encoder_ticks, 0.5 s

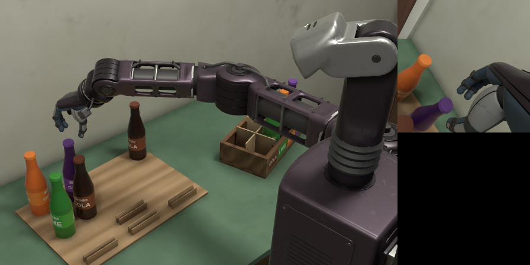R joints 89 9 -88 48 64 -53 32, 712 -3 218, 12 -2 -99, 96 25 11, 36, tips 12 15 105, 20 63 105, 5 64 105, -8 34 56, -18 33 50. Torso joints 697. Base. Camera -159 553 915, 54 -62 -58, -75 -66 1
3060,2148,1045,2600,2778,1446,2413,36,12,15,105,20,63,105,5,64,105,-8,34,56,-18,33,50,697,0,0,2048

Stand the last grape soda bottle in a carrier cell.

3110,2127,908,2572,2888,1509,2433,36,12,15,105,20,63,105,5,64,105,-8,34,56,-18,33,50,697,0,0,2048
